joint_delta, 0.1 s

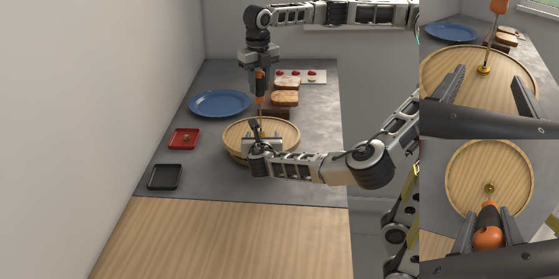R joints 94 -6 -80 46 86 -100 -77, 533 40 1080, 0 0 -100, -78 -63 0, 33. L joints 52 45 -71 73 -24 54 -103, 514 112 958, 15 -97 -18, -99 -15 0, 69. Torso joints 463. Base. Camera 295 1351 1686, 25 -83 -50, -96 -25 -7

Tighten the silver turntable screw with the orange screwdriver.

R492499514499484497796467 L500499500499500501499500 B500500500
